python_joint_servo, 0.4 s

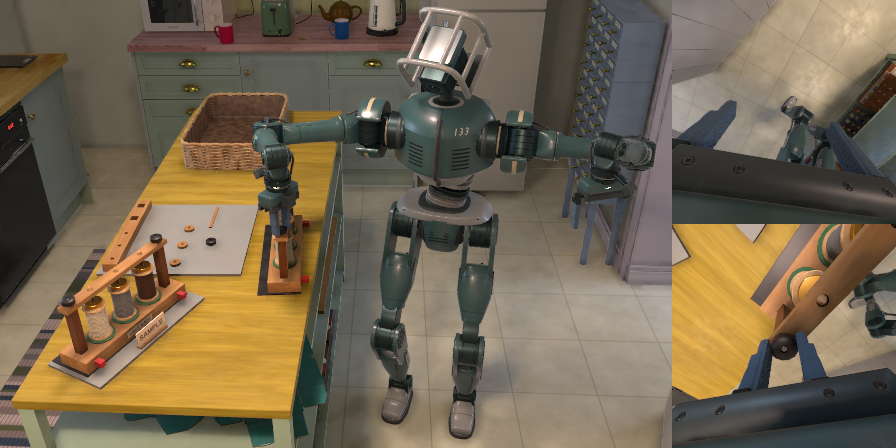R joints 97 58 -82 88 -87 103 140, 491 -351 194, 1 0 -100, -94 33 -1, 31. L joints 116 97 -89 120 -79 115 -126, 288 441 219, 0 1 -100, 48 -87 -1, 110. Torso joints 411. Base. Camera 1982 285 1179, -81 -26 -52, -29 96 -3
right.servo_j([1.691, 1.015, -1.438, 1.540, -1.521, 1.801, 2.442])
right.gripper.move(0.031)
left.servo_j([2.028, 1.688, -1.558, 2.095, -1.383, 2.001, -2.191])
left.gripper.move(0.110)
torso.move(0.411)
base.move(0.000, 0.000, 0.000)

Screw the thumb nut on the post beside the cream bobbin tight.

right.servo_j([1.679, 1.015, -1.424, 1.536, -1.522, 1.809, 2.478])
right.gripper.move(0.046)
